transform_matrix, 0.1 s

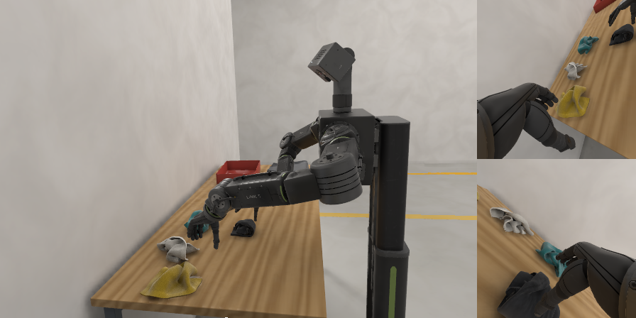R 446 -167 91, 44 0 -90, 90 0 44, 81, tips 12 -8 104, 17 85 106, 3 86 106, -11 87 102, -23 86 87. L 459 354 222, 7 -5 -100, -82 57 -8, 66, tips 12 0 104, 18 -78 105, 4 -79 105, -11 -79 102, -23 -80 90. Base. Camera 154 1256 676, 21 -95 -22, -98 -20 -6
right matrix: -0.002 0.897 0.442 0.446 1.000 0.000 0.004 -0.167 0.004 0.442 -0.897 0.091; gripper: 0.081; thumb: 0.012 -0.008 0.104; index: 0.017 0.085 0.106; middle: 0.003 0.086 0.106; ring: -0.011 0.087 0.102; little: -0.023 0.086 0.087
left matrix: -0.574 -0.816 0.070 0.459 -0.819 0.573 -0.046 0.354 -0.002 -0.083 -0.997 0.222; gripper: 0.066; thumb: 0.012 0.000 0.104; index: 0.018 -0.078 0.105; middle: 0.004 -0.079 0.105; ring: -0.011 -0.079 0.102; little: -0.023 -0.080 0.090
base: 0.000 0.000 0.000

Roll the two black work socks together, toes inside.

right matrix: -0.002 0.897 0.441 0.445 1.000 0.000 0.004 -0.168 0.004 0.441 -0.897 0.090; thumb: 0.012 -0.007 0.105; index: 0.017 0.086 0.106
left matrix: -0.574 -0.816 0.070 0.459 -0.819 0.573 -0.046 0.354 -0.002 -0.084 -0.996 0.222; little: -0.023 -0.080 0.089
